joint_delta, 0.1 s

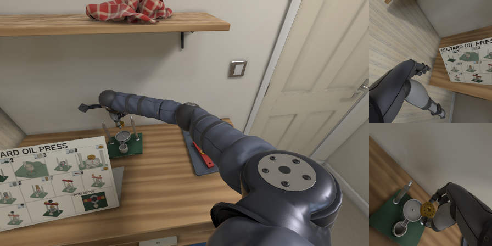R joints 71 27 -68 59 38 -73 60, 739 -259 167, -1 0 -100, 89 -46 -1, 22, tips 14 22 125, 15 72 125, 6 45 63, -10 42 56, -22 42 51. L joints 89 51 -56 105 68 -98 45, 557 253 428, 0 0 -100, -100 0 0, 96, tips 15 12 123, 21 -106 124, 4 -106 125, -13 -107 122, -28 -104 102. Torso joints 798. Base. Head -47 41. Camera 108 -62 668, 51 -55 -66, -73 -68 0

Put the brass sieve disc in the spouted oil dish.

R479463498407493586454485t501512498i502487497m500500500r500500501l500500500 L500500500501501499501500 B500500500 E501500
